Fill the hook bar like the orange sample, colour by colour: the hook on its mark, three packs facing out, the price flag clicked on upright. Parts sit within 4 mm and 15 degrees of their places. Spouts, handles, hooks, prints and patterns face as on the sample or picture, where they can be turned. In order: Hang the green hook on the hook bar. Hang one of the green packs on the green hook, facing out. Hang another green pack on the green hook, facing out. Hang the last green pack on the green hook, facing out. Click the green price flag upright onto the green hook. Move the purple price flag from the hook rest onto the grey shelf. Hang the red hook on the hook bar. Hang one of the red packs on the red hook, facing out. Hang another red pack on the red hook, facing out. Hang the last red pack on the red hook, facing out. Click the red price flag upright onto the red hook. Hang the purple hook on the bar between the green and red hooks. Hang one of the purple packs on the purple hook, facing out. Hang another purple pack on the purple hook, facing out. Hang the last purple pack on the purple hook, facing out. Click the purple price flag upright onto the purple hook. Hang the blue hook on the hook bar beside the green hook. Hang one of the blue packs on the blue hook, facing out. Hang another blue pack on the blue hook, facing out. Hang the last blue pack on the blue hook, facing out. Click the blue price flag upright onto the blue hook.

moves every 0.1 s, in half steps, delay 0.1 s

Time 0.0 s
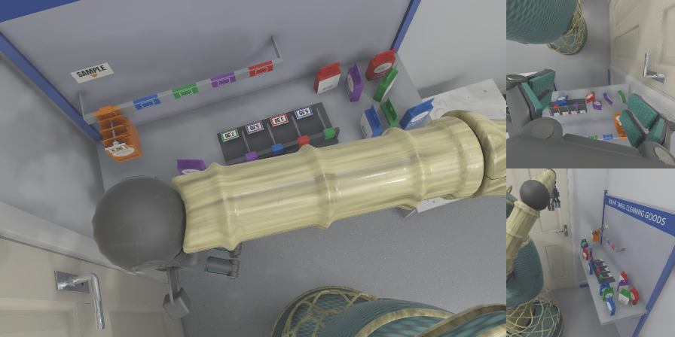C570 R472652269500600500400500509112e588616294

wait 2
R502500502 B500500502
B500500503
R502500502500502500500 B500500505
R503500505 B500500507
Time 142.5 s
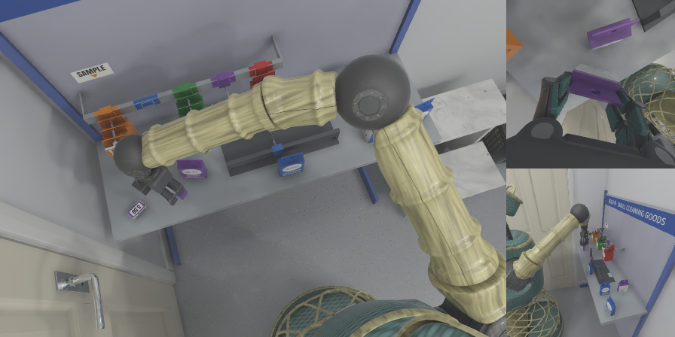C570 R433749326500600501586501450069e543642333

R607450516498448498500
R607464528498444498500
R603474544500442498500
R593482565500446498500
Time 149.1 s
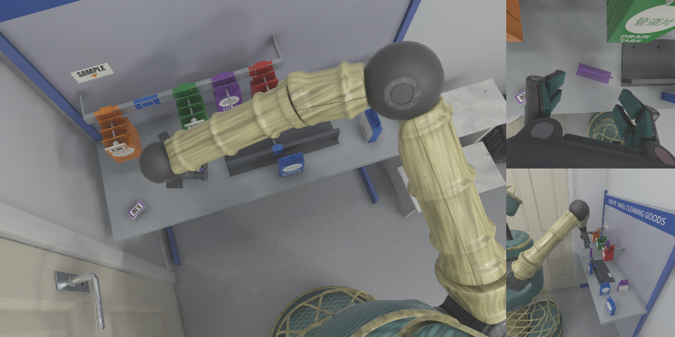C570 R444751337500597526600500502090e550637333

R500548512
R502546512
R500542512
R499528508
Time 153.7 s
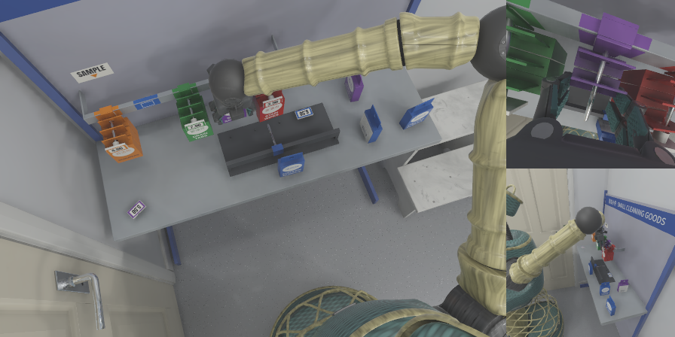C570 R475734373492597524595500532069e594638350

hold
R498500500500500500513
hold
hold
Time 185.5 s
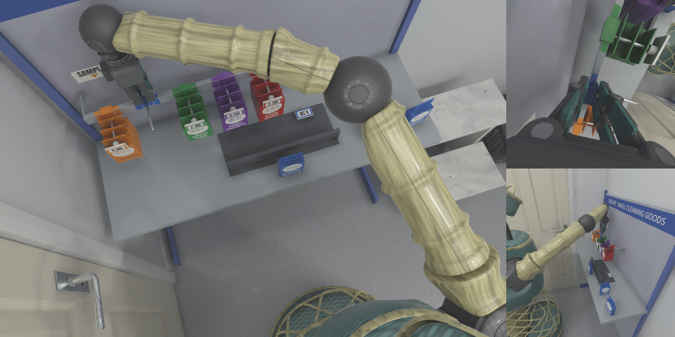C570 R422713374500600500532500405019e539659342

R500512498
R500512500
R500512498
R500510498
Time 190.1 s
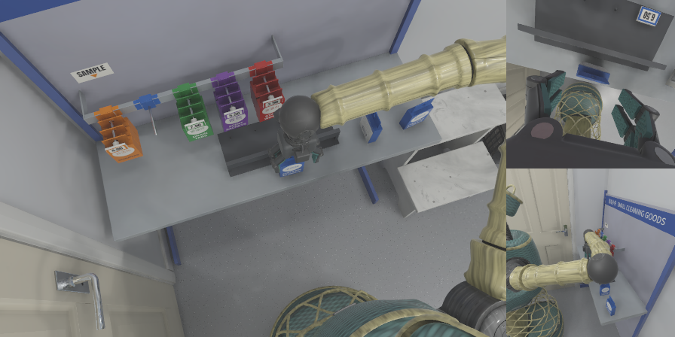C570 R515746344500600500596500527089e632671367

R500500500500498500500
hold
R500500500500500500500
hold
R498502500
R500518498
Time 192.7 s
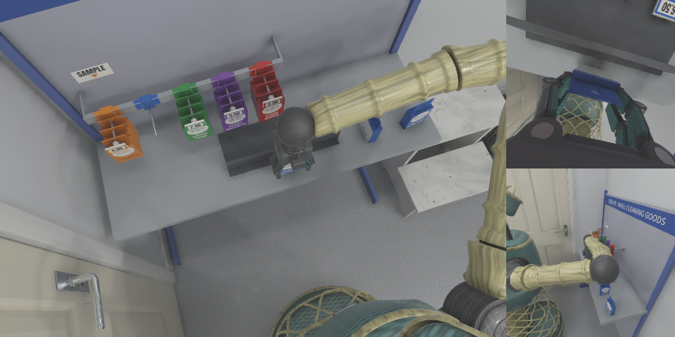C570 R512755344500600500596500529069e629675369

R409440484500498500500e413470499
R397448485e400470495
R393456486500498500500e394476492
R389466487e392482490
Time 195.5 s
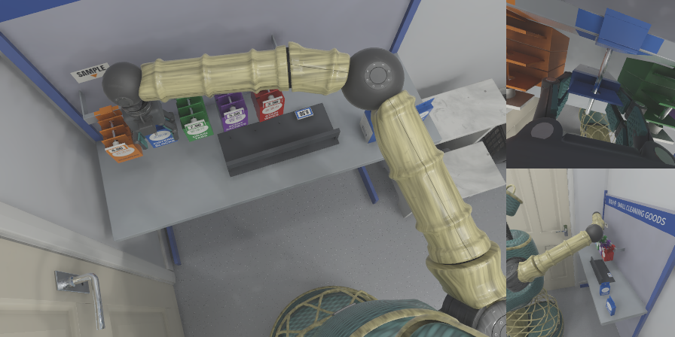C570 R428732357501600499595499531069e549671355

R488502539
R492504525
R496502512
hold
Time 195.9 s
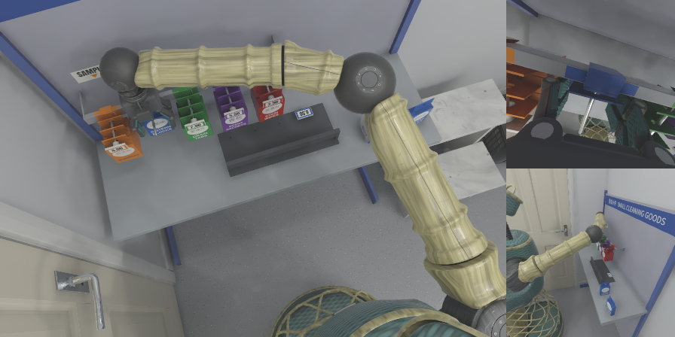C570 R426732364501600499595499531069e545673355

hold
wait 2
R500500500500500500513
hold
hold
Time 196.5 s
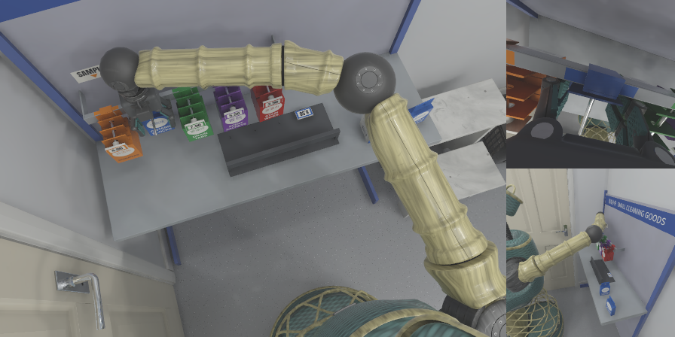C570 R426732364501600499595499531070e545673355

hold
hold
hold
hold
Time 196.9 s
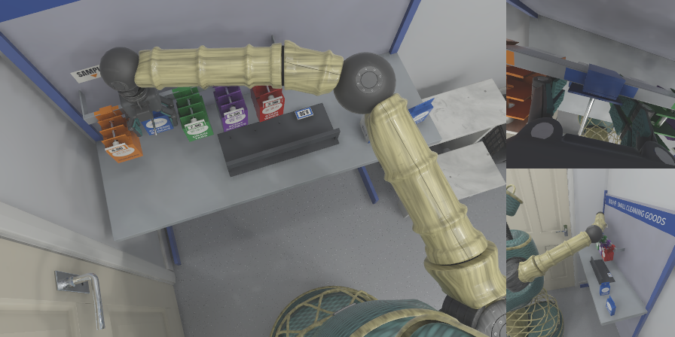C570 R426732364501600499595499531082e545673355

hold
R500478500
R500456500
R502438498
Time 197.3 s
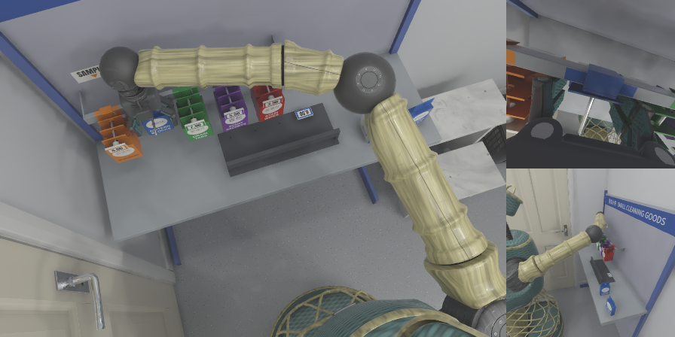C570 R425731364501600499595499531082e545673354

R511430496
R537424495500498500500
R569426496500494500500e570462517
R597440498500490500500e595468530
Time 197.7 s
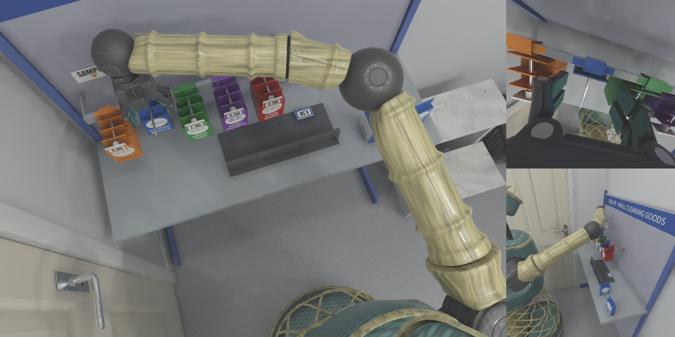C570 R429716364501600499595499532082e549665353

R611462500500486500500
R619484504498480500500
R622496506498476500508
R622504510498474498500
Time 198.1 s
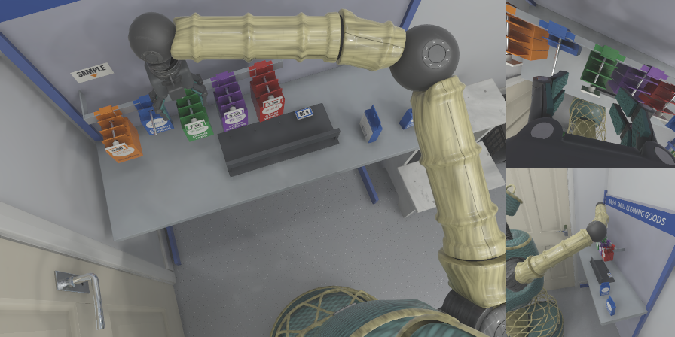C570 R452707364500600500591500542082e572660360

R622512512498472498500
R619520516498468498500e617528526
R619524518498466498500e616536523
R618528520498466498500e615536517
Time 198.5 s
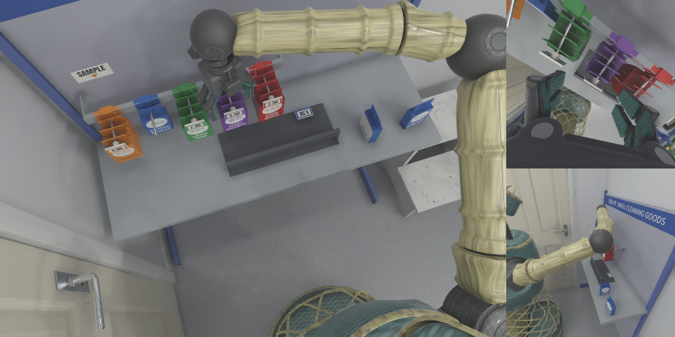C570 R478709366500600500580500560090e599662366

R617530517500464500500e614536511
R615534517500462500500e612542507
R615538517498460498500e607546502
R612542519498458498500
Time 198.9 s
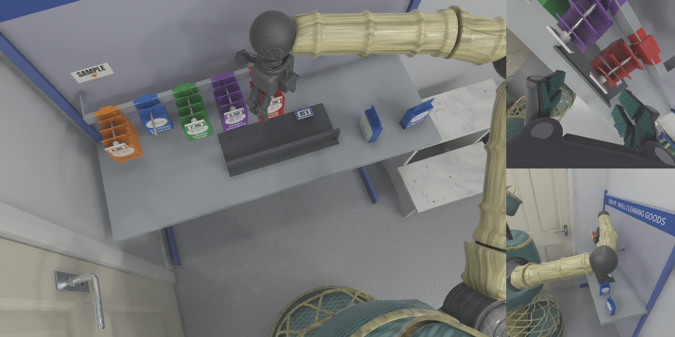C570 R504715370499600500561500580090e625671368

R613544517500458498500
R613546515500460498500
R611546515500460498500e604554479
R607548514498458498500
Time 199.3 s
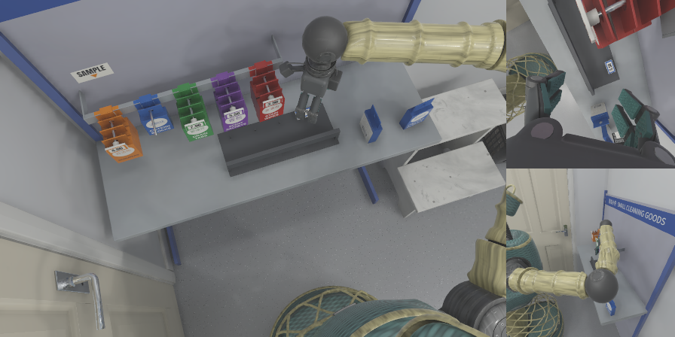C570 R529724374500600500533500594090e649681366

R607550514498458500500
R607550512500460500500
R607548512500460498500
R601546511500462498500
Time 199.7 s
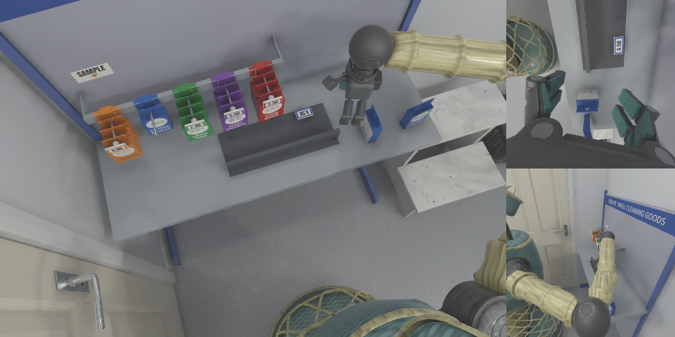C570 R553735377499600500502500600090e672692358

R593544512500466498500e580550453
R573532509500472498500e558538462
R547522507500482500500
R522510503500492500500
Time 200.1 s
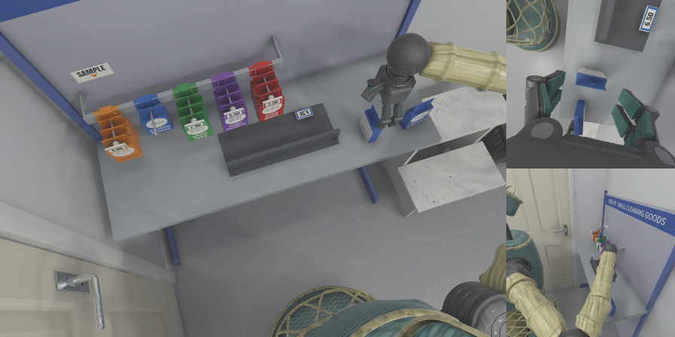C570 R574745380500600500476500597090e689702348

R506502501
R500498500500500498500
hold
hold
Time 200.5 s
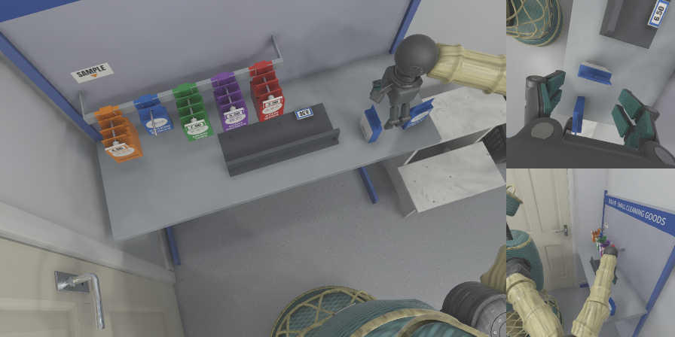C570 R577746380500600500472500596090e691703346

hold
R498500500
R496500499
hold
hold
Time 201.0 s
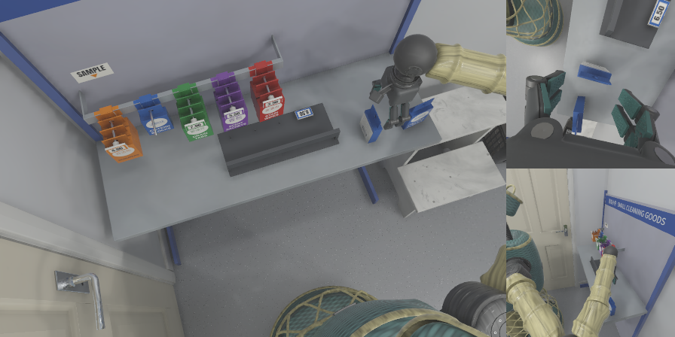C570 R576746380500600500472500596090e691703346

hold
R498518500500498500500
R498536502
R498548502500498500500
R498550502
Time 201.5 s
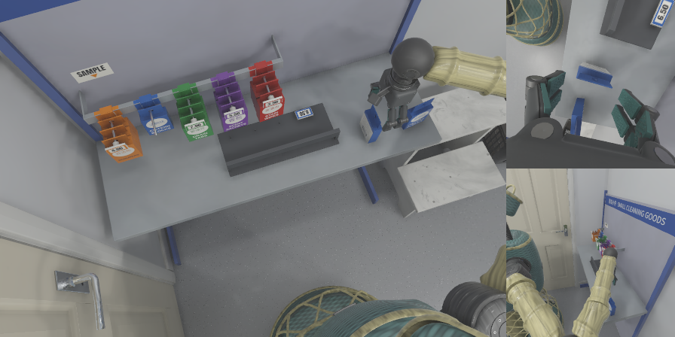C570 R576750381500600500471500596090e691704346

R498548500
R500544500
R500528500
hold
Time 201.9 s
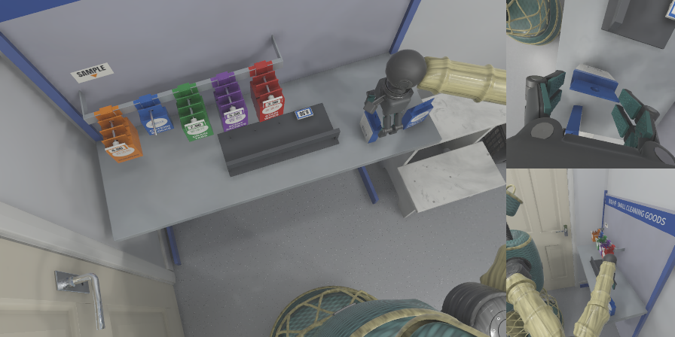C570 R576761381500600500471500596090e691707346

R498502498
R498500498500500500477
hold
hold
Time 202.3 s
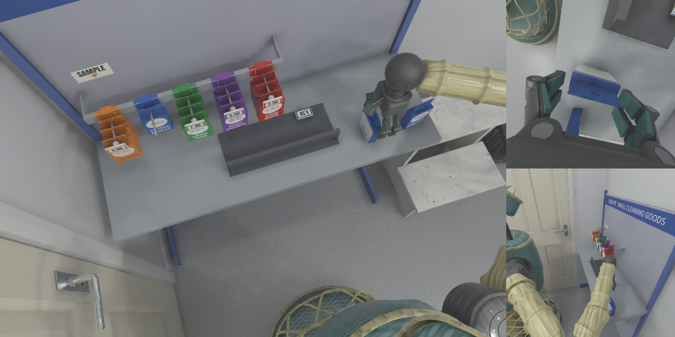C570 R576762381500600500471500596090e692707346

hold
hold
hold
R498484500
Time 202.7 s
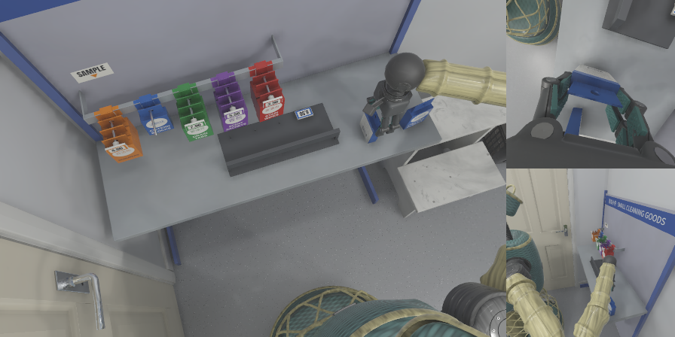C570 R576762381500600500471500596069e692707346

R495468495500504500500
R478456483500516500500
R462448470500528500500e475482519
R439440459500540500500e455474532
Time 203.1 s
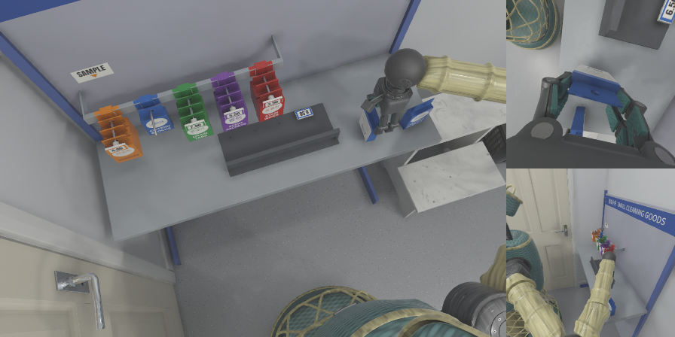C570 R573755379500600500479500598069e690705347

R422438454500548500500
R409440456500552500500
R405446460500552500500
R399454461500552500500e411450543
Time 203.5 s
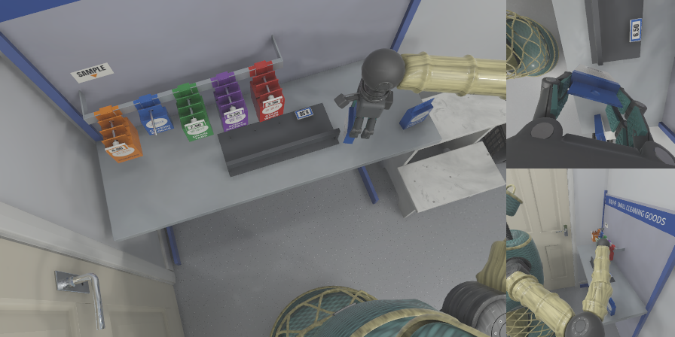C570 R556742369500600500515500599069e678696355

R394460462500550502500e399456541
R392468466498548502500
R390472467500546502500
R388478467500542500500
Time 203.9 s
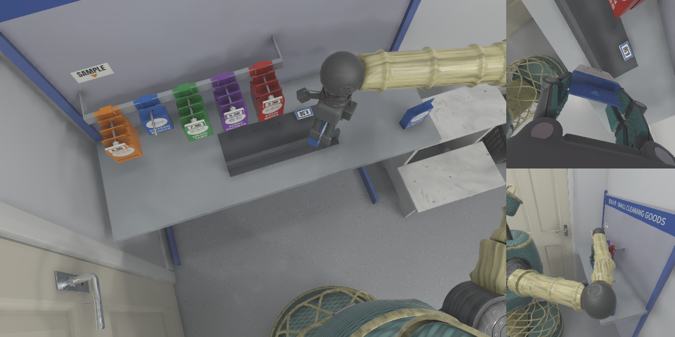C570 R532734361500600500551500586069e656686364

R386482467500540500500e383462523
R384488466500538502500e384468517
R383494468500536502500e383470511
R383496468500532502500e382472505
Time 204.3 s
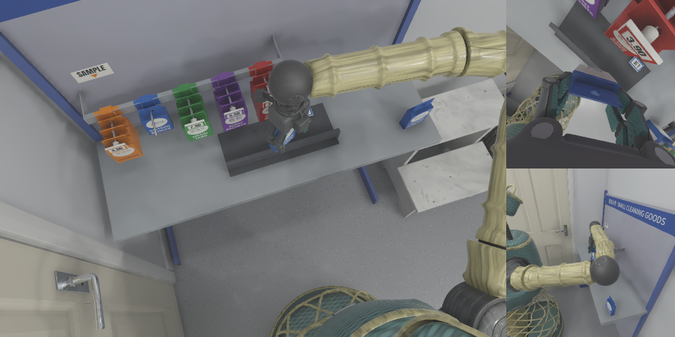C570 R507731354501600500574500567069e630676369

R383500468500530502500e383474499
R383502470502528502500e384480495
R383504472502524502500e382486490
R383506474500522502500e383492487
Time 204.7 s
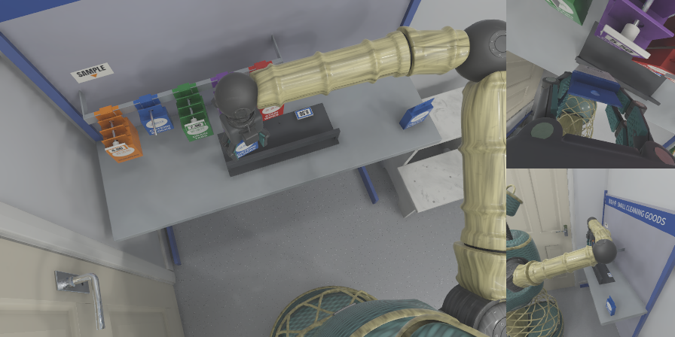C570 R481731347501600500587500549069e603670369

R382506476500520502500e384494481
R382504480502516502500e384498475
R381502484502514502500e387502471
R386500491502510502500e394504468
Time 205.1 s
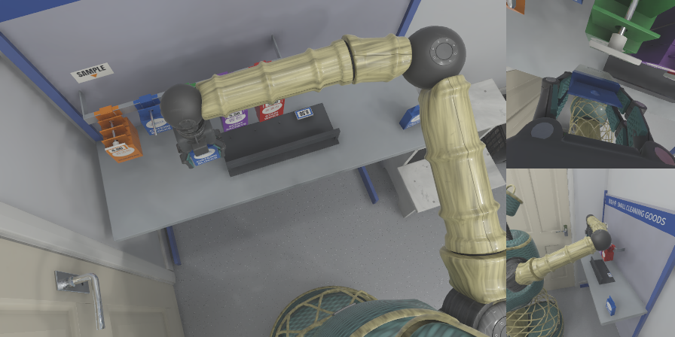C570 R455732342501600500593499536069e577669365

R395500498502506502500e404508467
R419498504
R444496508500502502500
R474496508
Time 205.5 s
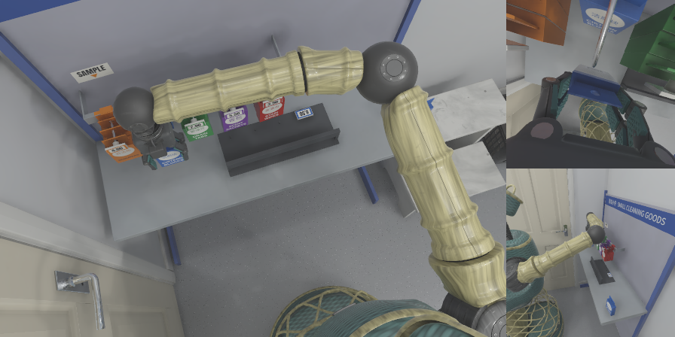C570 R434732342501600500595499531069e555670358

R493498505
hold
hold
hold
hold
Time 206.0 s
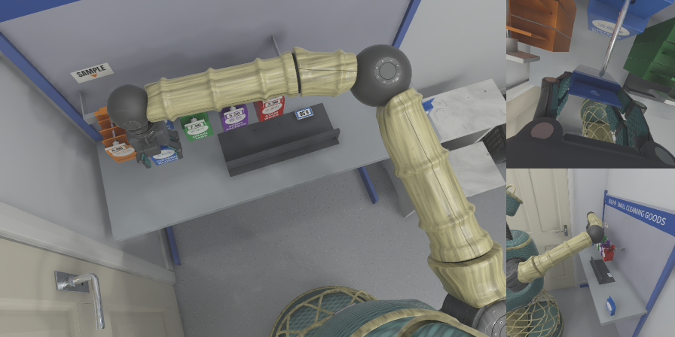C570 R432731342500600500595500531069e552671357

hold
R502500500
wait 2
R502498500
hold
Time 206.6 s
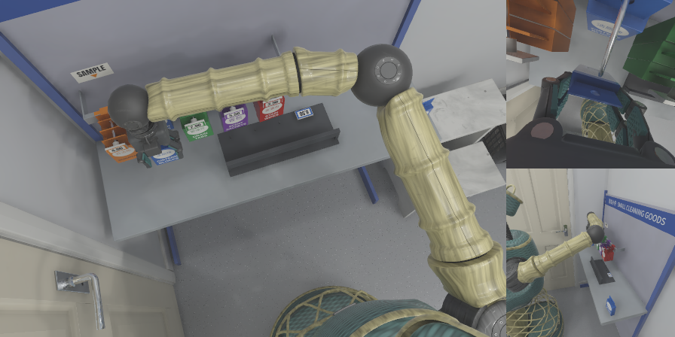C570 R433732342500600500595500531069e553671357

R500500502
R497502510500498500500
R493504519498498498500
R492502525
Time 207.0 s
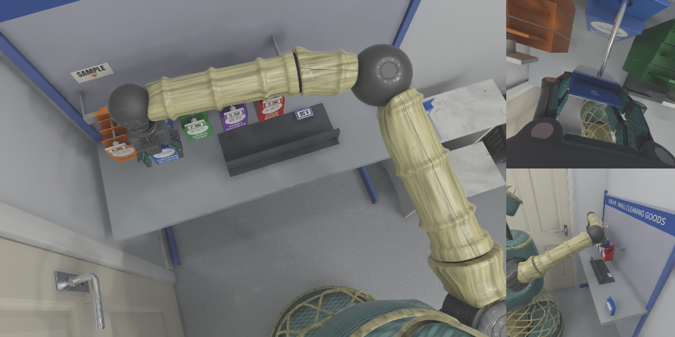C570 R432732343500600500595500532069e553671357

R492502523
R492500523
R492498525
R489498535
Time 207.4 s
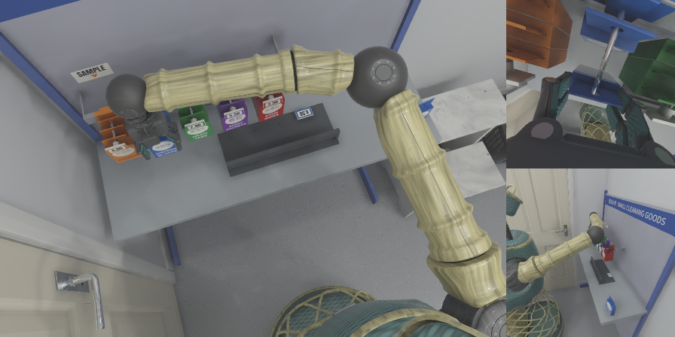C570 R431732349501600499595500532069e551673357

R486498540
R489500535
R492502525
R496502512
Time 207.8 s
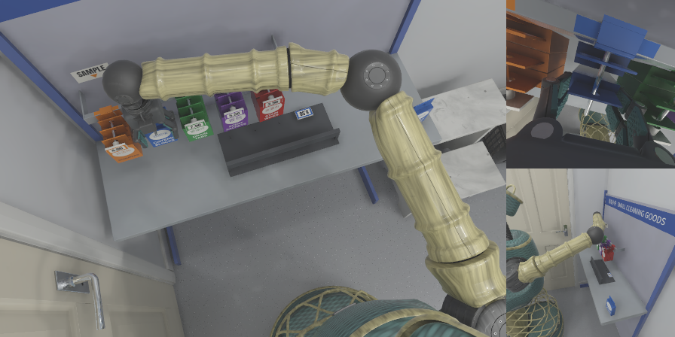C570 R428732357501600498595500532069e549674357

R497500504
hold
hold
hold
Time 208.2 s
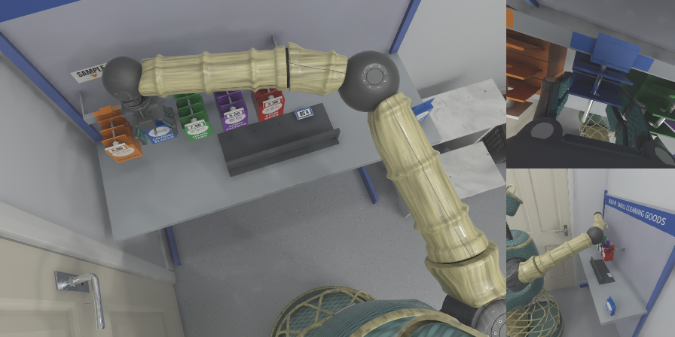C570 R428732358501600499595500532069e548675357

R500500500500500500513
hold
R500500498
hold
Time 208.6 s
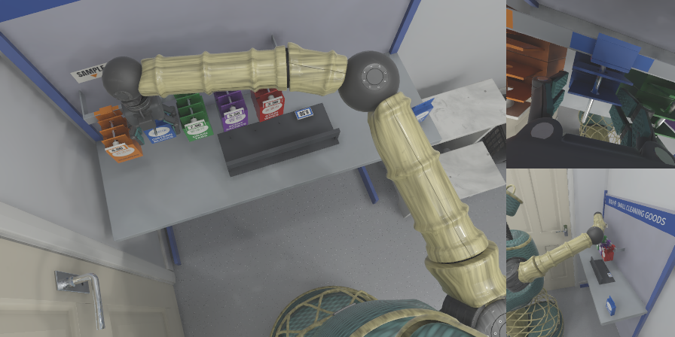C570 R428732359501600499595500532082e548675357

hold
hold
R500478500
R502452500
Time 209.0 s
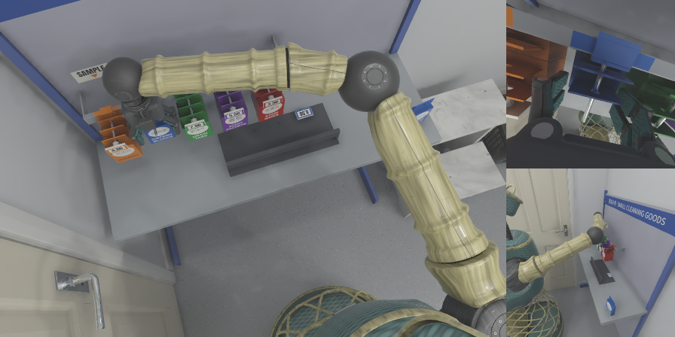C570 R428732358501600499595500532082e548675357

R506432499
R514424498
R545422499500498500500
R579426498500496500500e576464519
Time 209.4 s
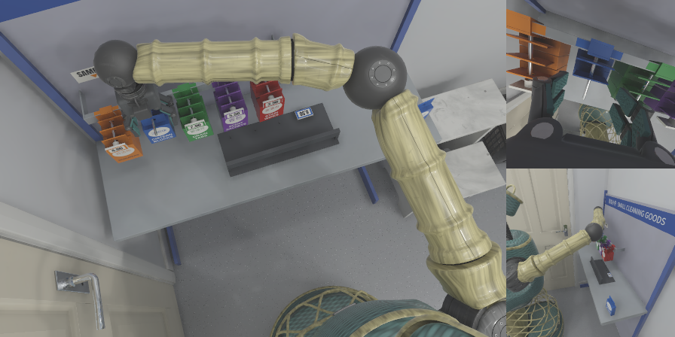C570 R430717358501600499595500532082e549669355

R607448502500496500500
R622474506500494500500
R626494509
R630504511498496500500
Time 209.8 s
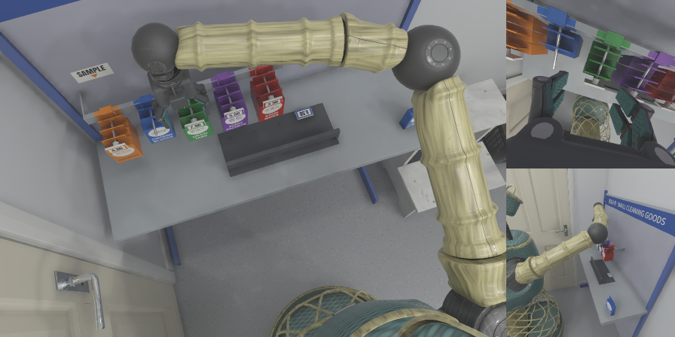C570 R454707359500600500593500536082e571662360

R629516513498496498500e627512529
R629522515500496498508e624520525
R625526517e623522518
R627528517498498498500e624526512
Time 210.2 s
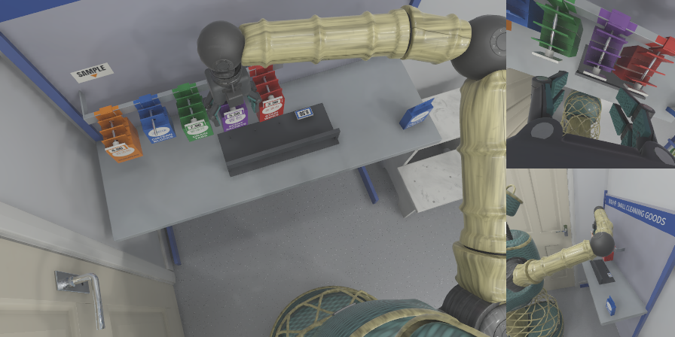C570 R482711362499600500592500538088e599663366

R627530517498498498500
R625532519498498498500
R624534521
R624536521500498498500e621540488
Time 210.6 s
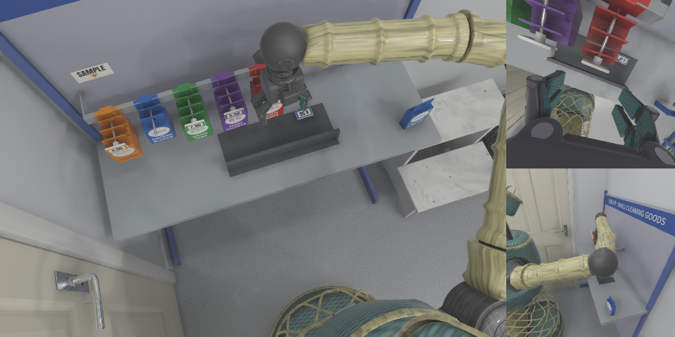C570 R509717366500600500592500539090e626669367

R624536521e620548484
R622538522500498498500e619548477
R622538522e616546469
R622538522498498498500e615550463
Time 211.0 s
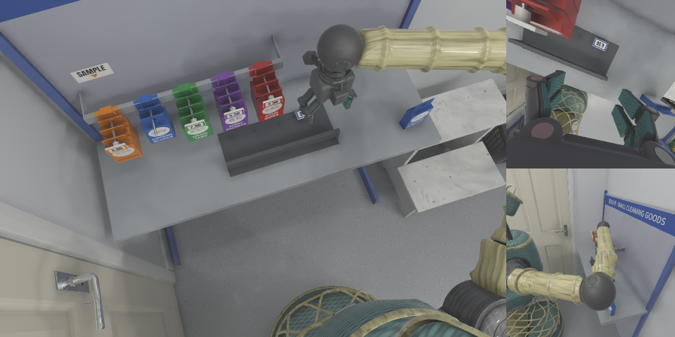C570 R536725370500600501591500541090e653678363

R622538522
R622540522
R622538522500498498500
R620536522
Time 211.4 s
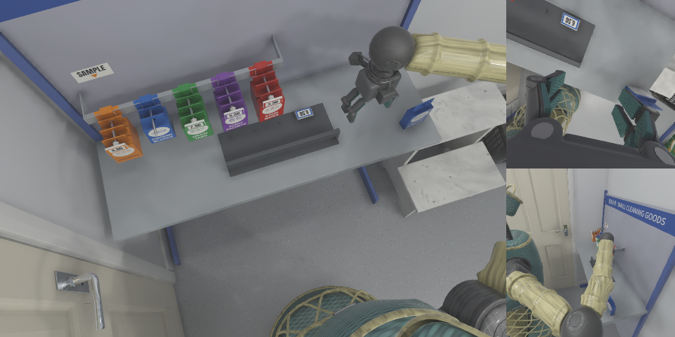C570 R563733375500600500591500542090e678689353

R620536522
R620536522e587560432
R616534521500498500500e579562431
R608532522
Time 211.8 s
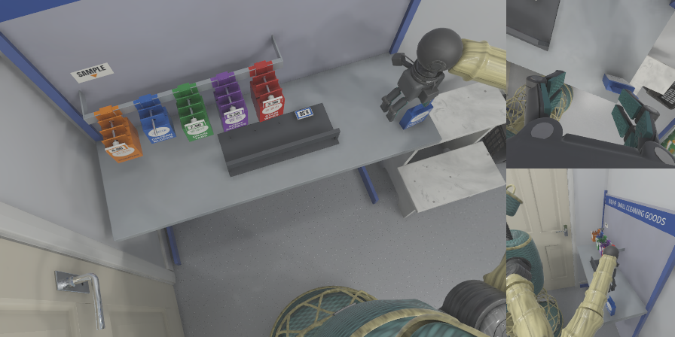C570 R590741380499600500590501543090e699701339

R584524517
R557516513
R527506506
hold
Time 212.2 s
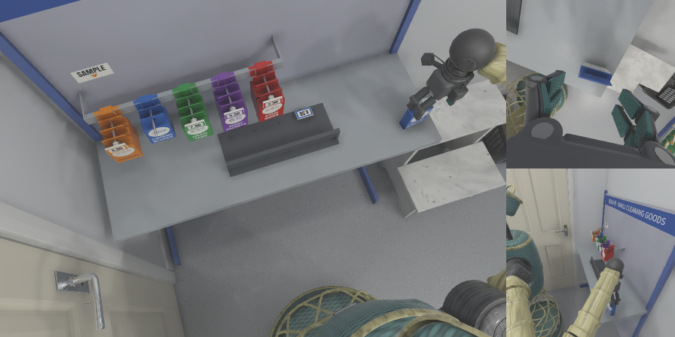C570 R606746384499600500590501543090e710710326

hold
hold
hold
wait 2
R496498499
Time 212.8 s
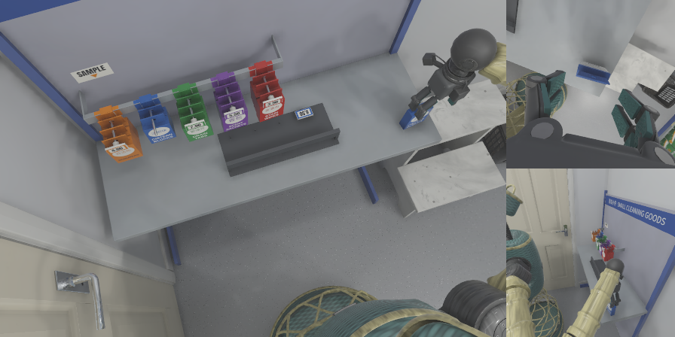C570 R607746384500600500590500543090e711710326

hold
hold
hold
R500518498500498500500
R498538498
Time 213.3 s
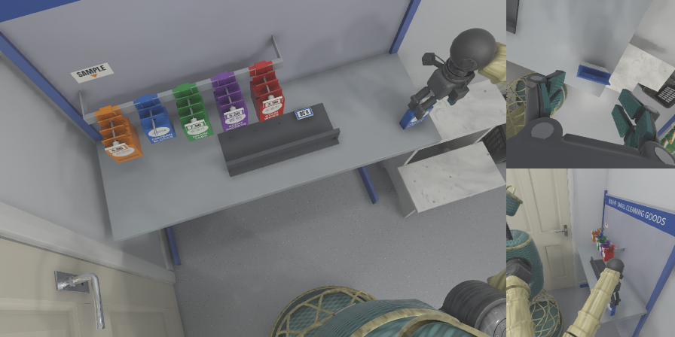C570 R606746384500600500590500543090e710710326

R500548500
R500548500
R498546500502500500500
R498542498
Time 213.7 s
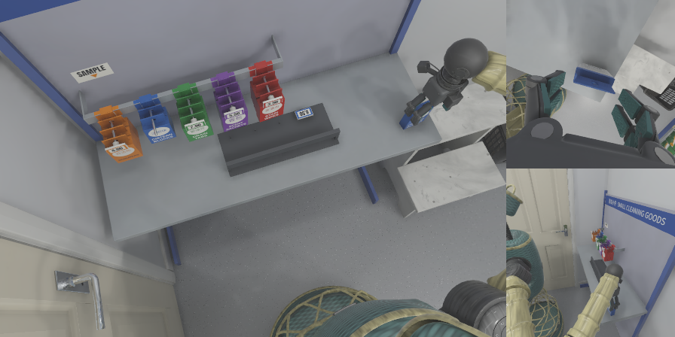C570 R607756384500600500590500544090e711712325

R500528498
R498512500
hold
hold
